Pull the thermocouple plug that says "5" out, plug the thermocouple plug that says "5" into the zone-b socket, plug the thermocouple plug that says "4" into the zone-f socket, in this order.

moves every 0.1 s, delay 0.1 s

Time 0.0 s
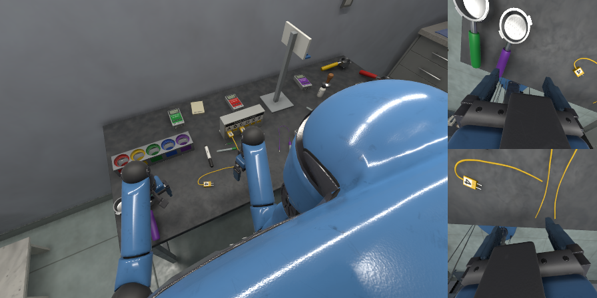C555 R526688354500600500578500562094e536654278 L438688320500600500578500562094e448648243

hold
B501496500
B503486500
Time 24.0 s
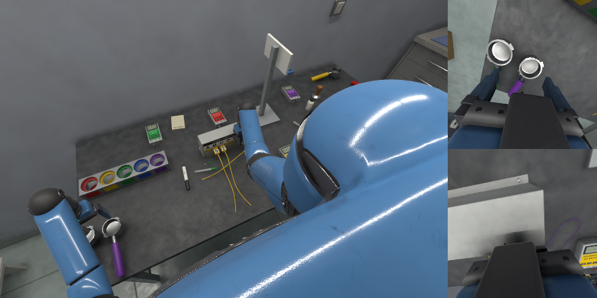C555 R526708408500600499591500543034e533638330 L385688299500600500578500562094e432648237

R500498501
R500492500
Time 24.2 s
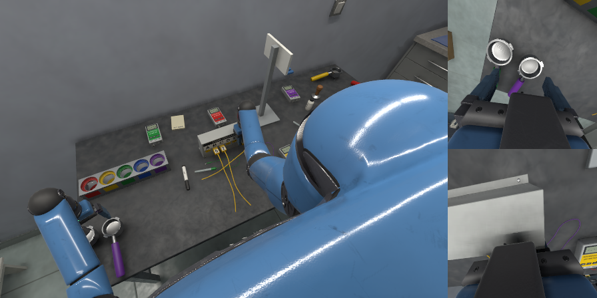C555 R526708408500600500590500543033e532638330 L385688299500600500578500562094e432648237

R500484499500500500527
R504477491
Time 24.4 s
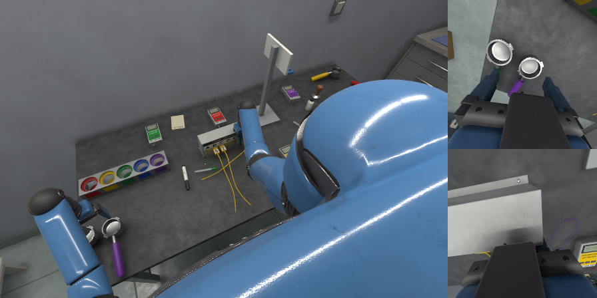C555 R526706408500600500590500543033e533638329 L385688299500600500578500562094e432648237

R508473483
R510472477
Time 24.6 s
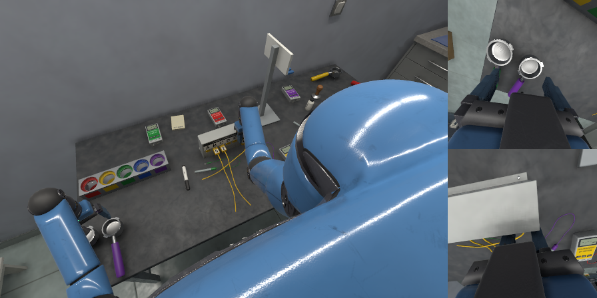C555 R528700406500600500590500543042e533639327 L385688299500600500578500562094e432648237

R511474475500500500500
R510481480
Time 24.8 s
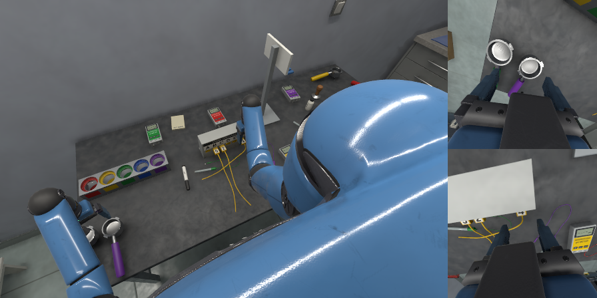C555 R530693399500600500590500543060e534644320 L385688299500600500578500562094e432648237

R507488487
R503494493
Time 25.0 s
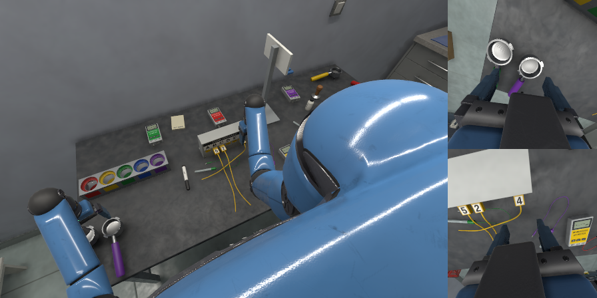C555 R532690396500600500590500543060e535645318 L385688299500600500578500562094e432648237

hold
hold
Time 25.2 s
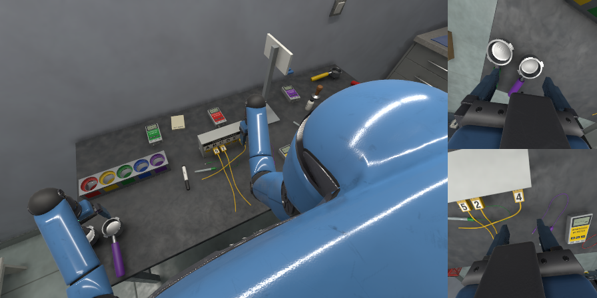C555 R532689396500600500590500543060e535645317 L385688299500600500578500562094e432648237

hold
hold
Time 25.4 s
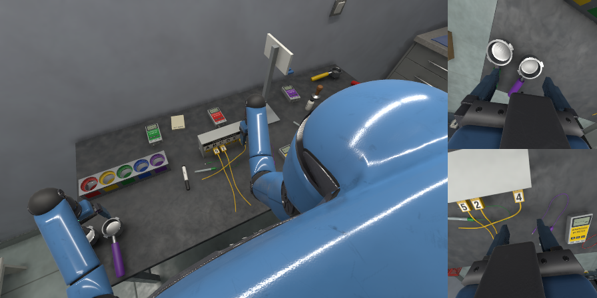C555 R532690396500600500590500543060e535645317 L385688299500600500578500562094e432648237

hold
hold
hold
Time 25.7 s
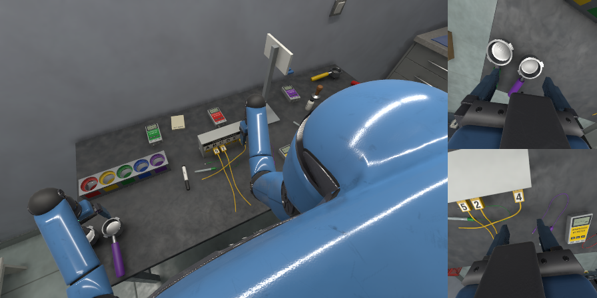C555 R532690396500600500590500543060e535645317 L385688299500600500578500562094e432648237

hold
hold
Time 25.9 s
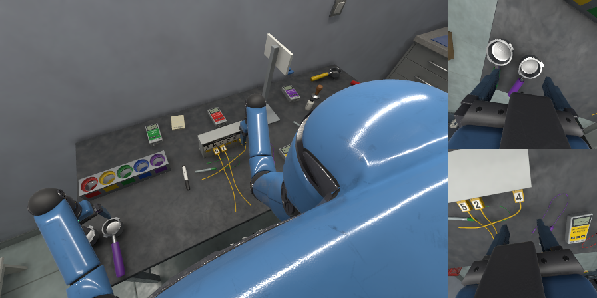C555 R532690396500600500590500543060e535645317 L385688299500600500578500562094e432648237

hold
hold
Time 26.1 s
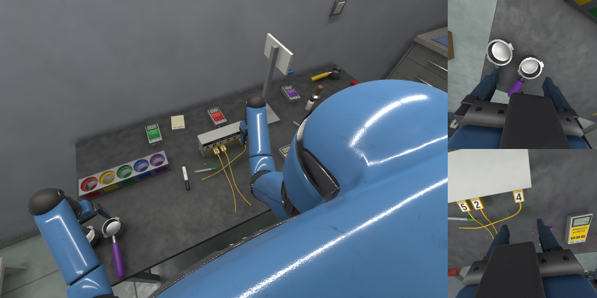C555 R532690396500600500590500543060e535645317 L385688299500600500578500562094e432648237

hold
hold
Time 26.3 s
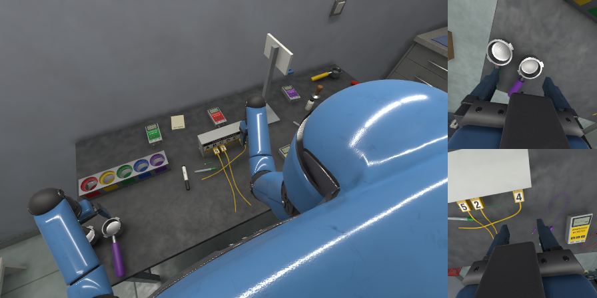C555 R532690396500600500590500543060e535645317 L385688299500600500578500562094e432648237

done
